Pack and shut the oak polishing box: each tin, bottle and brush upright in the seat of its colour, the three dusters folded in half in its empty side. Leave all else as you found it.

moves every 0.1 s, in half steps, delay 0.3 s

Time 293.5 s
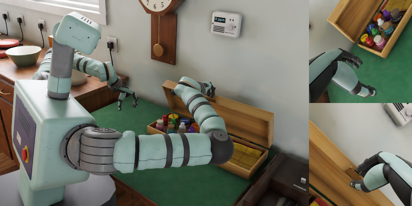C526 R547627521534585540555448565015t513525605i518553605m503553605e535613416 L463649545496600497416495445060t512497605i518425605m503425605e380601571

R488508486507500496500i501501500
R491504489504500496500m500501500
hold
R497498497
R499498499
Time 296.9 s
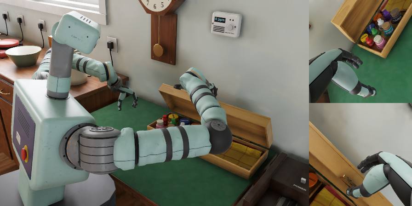C526 R548629521518596522561472574050t512508605i518571605m503571606e534606421 L463649545496600497416495445060t512497605i518425605m503425605e380601571

R501504501481500518500
R497502497
R494502492501500499500t501502500
R491504486507502493500i500499500m500499500
R487506482508500491500t501508500i499494500m500496499
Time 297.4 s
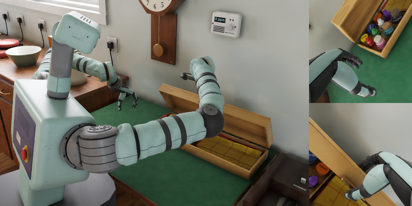C526 R549631522498600498564502577059t512503605i518574605m503574606e530601432 L463649545496600497416495445060t512497605i518425605m503425605e380601571

R484510476512500490500t500515500i499489500m500494499
R481514476515500487500
R479518472517500485500t499508500i500494500m500497500
R478522471517500485500t499503500i500496500m500498500
R478526471518500484500t499501500i500497500m500499500
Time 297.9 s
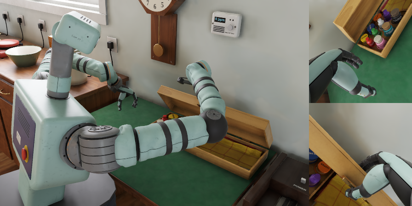C526 R546634519504600505564494576055t513506605i518573605m503573605e533603425 L463649546496600497416495445060t512497605i518425605m503425605e380601571

R479530472519500485500t499499500i500498500
R478532474521500484500t499499500i500499500
R480532475519500482500m500500501
R481534476519500482500t499500500
R482534478519500482500e493546469
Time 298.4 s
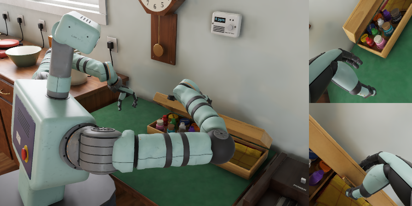C526 R541640513519596522562471573055t513505605i518573605m503573605e536612413 L463649545496600497416495445060t512497605i518425605m503425605e380601571

R484534479518500484500t499502500m500499500e491544472
R484534482519500485500t499506500i500497500m500498499e488548475
R485532483519500485500t500508500i500496500
R488532486518500484500
R491528489515500487500t500505500m500498500
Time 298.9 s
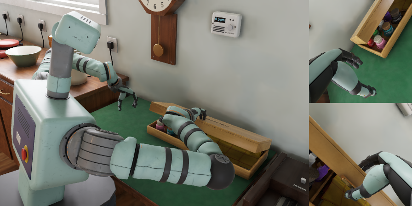C526 R537650508534585540555448565058t512503605i518573605m503574606e534625404 L463649545496600497416495445060t512497605i518425605m503425605e380601571

R493526490514500488500t500503500i500498500
R494524492511500488500t500502500
R496520493510500490500t500501500i500499500m500499500
R496516496510500493500
R496512496508500494500
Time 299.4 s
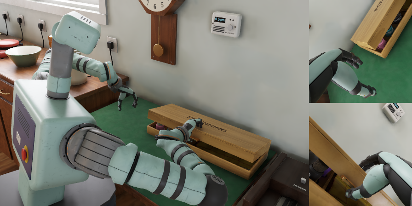C526 R534658505544572553547431555055t512505604i518572605m503573605e530638398 L463649545496600497416495445060t512497605i518425605m503425605e380601571

R497508494504500496500t500502500
R497504497503500497500
R499500499i500501500
Rt500502500
hold
